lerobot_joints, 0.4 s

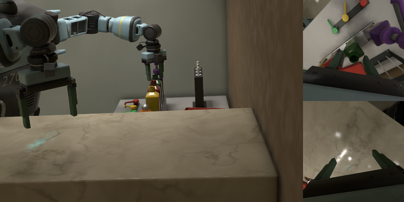R joints 125 54 -90 75 -85 103 -128, 551 -420 358, 0 1 -100, -50 -86 0, 110. L joints 112 97 -101 93 89 -80 146, 337 638 180, 0 0 -100, 49 87 0, 60. Torso joints 450. Base. Camera 1243 -1279 705, -42 86 -29, 91 42 -7
{"right_j1.pos": 124.6, "right_j2.pos": 54.1, "right_j3.pos": -89.5, "right_j4.pos": 75.2, "right_j5.pos": -84.9, "right_j6.pos": 102.8, "right_j7.pos": -128.0, "right_grip.pos": 100, "left_j1.pos": 112.2, "left_j2.pos": 97.1, "left_j3.pos": -100.5, "left_j4.pos": 92.9, "left_j5.pos": 89.4, "left_j6.pos": -80.4, "left_j7.pos": 146.5, "left_grip.pos": 55, "t1.pos": 449.7, "forward.pos": 0.0, "left.pos": 0.0, "turn_left.pos": 0.0}

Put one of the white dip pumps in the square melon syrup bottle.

{"right_j1.pos": 124.6, "right_j2.pos": 54.0, "right_j3.pos": -89.5, "right_j4.pos": 75.1, "right_j5.pos": -84.9, "right_j6.pos": 102.8, "right_j7.pos": -128.1, "right_grip.pos": 100, "left_j1.pos": 113.6, "left_j2.pos": 96.2, "left_j3.pos": -95.2, "left_j4.pos": 91.8, "left_j5.pos": 88.3, "left_j6.pos": -88.5, "left_j7.pos": 140.8, "left_grip.pos": 38, "t1.pos": 449.7, "forward.pos": 0.2, "left.pos": 0.1, "turn_left.pos": 0.0}
